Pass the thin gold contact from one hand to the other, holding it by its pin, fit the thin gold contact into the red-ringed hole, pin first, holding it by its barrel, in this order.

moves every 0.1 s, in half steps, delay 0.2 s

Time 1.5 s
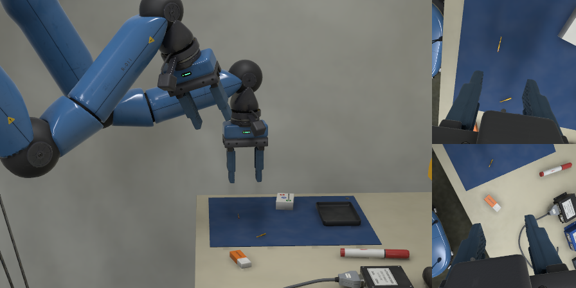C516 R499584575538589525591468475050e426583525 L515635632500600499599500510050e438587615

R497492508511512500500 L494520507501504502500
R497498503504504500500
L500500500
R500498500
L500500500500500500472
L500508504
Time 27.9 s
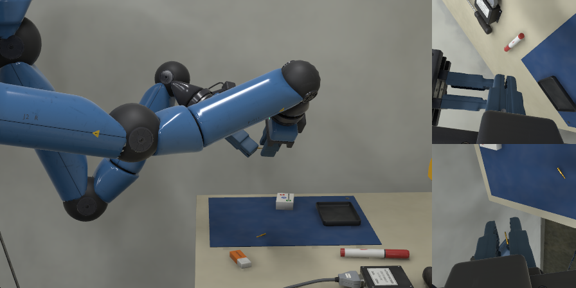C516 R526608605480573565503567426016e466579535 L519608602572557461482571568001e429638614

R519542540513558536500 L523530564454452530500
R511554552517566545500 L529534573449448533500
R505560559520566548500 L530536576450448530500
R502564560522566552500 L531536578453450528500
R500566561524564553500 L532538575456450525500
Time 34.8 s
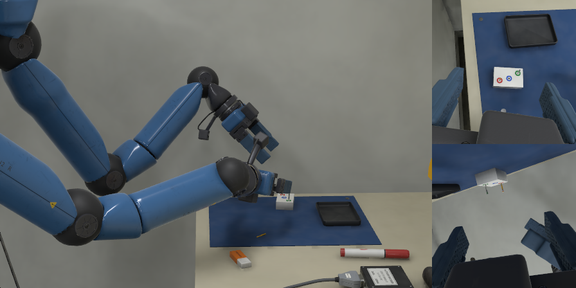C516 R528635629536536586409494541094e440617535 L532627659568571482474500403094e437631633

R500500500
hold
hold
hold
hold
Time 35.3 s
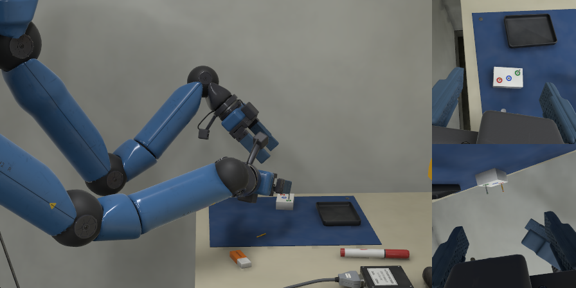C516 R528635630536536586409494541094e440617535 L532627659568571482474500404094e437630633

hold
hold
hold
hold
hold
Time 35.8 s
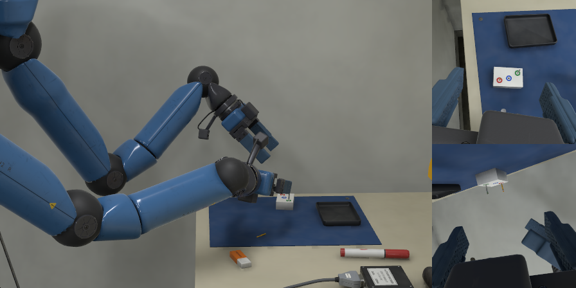C516 R528635629536536586409494541094e440617535 L532627659568571482474500404094e437630633

done
